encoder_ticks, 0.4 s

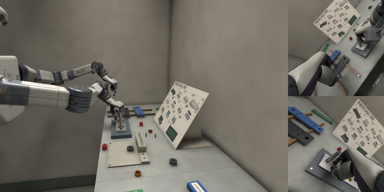R joints 76 -8 -88 69 37 -86 87, 601 144 839, 4 -1 -100, 99 -14 4, 5, tips 15 32 124, 15 61 126, 7 44 74, -10 41 66, -21 39 60. L joints 59 63 -44 94 81 -71 -6, 593 359 943, 0 0 -100, -88 47 0, 11, tips 15 -28 124, 15 -66 125, 6 -43 74, -10 -40 66, -21 -39 59. Torso joints 621. Base. Camera 431 -903 1209, 30 93 -22, 95 -31 0
2916,1962,1045,2837,2464,1071,3039,5,15,32,124,15,61,126,7,44,74,-10,41,66,-21,39,60,2715,2769,1544,3113,2964,1244,1985,11,15,-28,124,15,-66,125,6,-43,74,-10,-40,66,-21,-39,59,621,0,0,2048

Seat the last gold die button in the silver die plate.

2910,1961,1040,2833,2458,1077,3042,0,15,40,124,17,51,126,6,44,74,-10,41,65,-21,39,60,2714,2768,1544,3112,2964,1245,1985,11,15,-28,124,15,-65,125,6,-43,74,-10,-40,66,-21,-39,59,621,0,0,2048
